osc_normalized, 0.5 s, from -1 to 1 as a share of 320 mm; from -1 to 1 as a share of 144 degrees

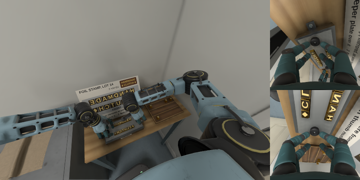R 367 -205 912, 1 -29 -96, 100 5 0, 24, tips 19 -21 131, 19 19 131, -19 20 131, -19 -21 131. L 379 -4 911, -13 -26 -96, 89 -45 0, 26, tips 19 21 131, 19 -21 131, -19 -20 131, -19 20 131. Base. Head -28 45. Camera 126 -40 1458, 62 -34 -71, -48 -88 0

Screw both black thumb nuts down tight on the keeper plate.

[0.036, 0.028, -0.001, 0.004, 0.000, 0.362, 0.45, 0.000, 0.000, 0.000, 0.000, -0.004, -0.002, 0.000, -0.005, -0.002, 0.000, 0.005, -0.001, 0.042, 0.006, -0.001, 0.001, 0.002, 0.361, 0.44, 0.000, 0.000, 0.000, 0.000, 0.003, -0.002, 0.000, 0.003, -0.002, 0.000, -0.002, -0.001, 0.000, 0.000, 0.000, 0.000, 0.000]
